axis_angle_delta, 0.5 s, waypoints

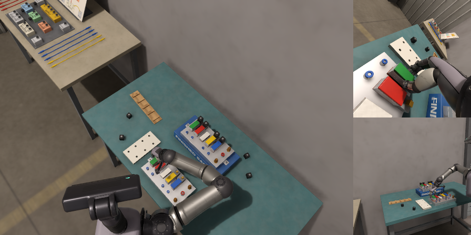R 444 -112 922, 0 0 -100, 74 68 0, 20, tips 12 22 104, 19 55 105, 4 55 105, -9 36 47. Base. Camera -130 -182 2323, 51 -2 -86, 2 -100 4

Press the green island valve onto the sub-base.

position: 0.0 -0.1 -1.8; rotation: -0.30 0.93 -0.19 0.2; gripper: 0.5; thumb: 0.4 3.3 -1.5; index: -0.2 -1.9 -0.7; middle: 0.0 -1.6 -0.7; ring: 0.0 0.0 0.0
